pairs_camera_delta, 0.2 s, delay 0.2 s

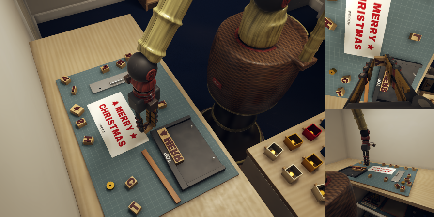R -58 53 944, -1 59 81, 74 -54 41, 33. Base. Camera 887, 0 -60 -80

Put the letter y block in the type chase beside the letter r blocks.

position x=+81 y=+69 z=-44 rotation rx=-0.5 ry=+6.0 rz=+7.6 grip=-5 | base forward=+0 left=+0 turn_left=+0.0
